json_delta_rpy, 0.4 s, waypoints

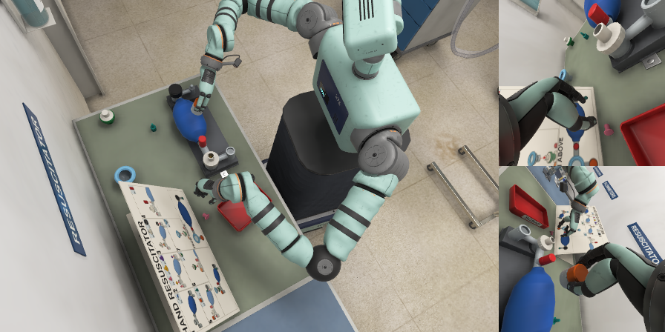R 464 -132 192, 39 10 -91, 37 89 26, 29, tips 13 18 104, 20 59 105, 6 59 105. L 518 128 81, 18 16 -97, -66 75 0, 20, tips 12 -17 104, 13 -62 106, 6 -37 62. Base. Camera 576 465 1156, -19 -34 -92, -95 30 8

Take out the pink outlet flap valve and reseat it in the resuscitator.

{"right": {"position": {"x": -0.1, "y": 0.0, "z": 0.1}, "grip": 0.17, "thumb": {"thumb_x": 1.6, "thumb_y": 17.1, "thumb_z": -4.1}, "index": {"index_x": -0.6, "index_y": -9.4, "index_z": -1.8}, "middle": {"middle_x": -0.2, "middle_y": -7.1, "middle_z": -2.3}}, "left": {"position": {"x": 6.6, "y": 29.6, "z": -27.1}, "rotation": {"roll": 4.6, "pitch": 7.0, "yaw": -4.0}, "grip": 0.23, "thumb": {"thumb_x": 0.0, "thumb_y": -0.7, "thumb_z": 0.0}, "index": {"index_x": -0.9, "index_y": 0.7, "index_z": -0.8}, "middle": {"middle_x": 0.0, "middle_y": 0.0, "middle_z": 0.1}}, "base": {"forward": 0.1, "left": 0.0, "turn_left": 0.0}}
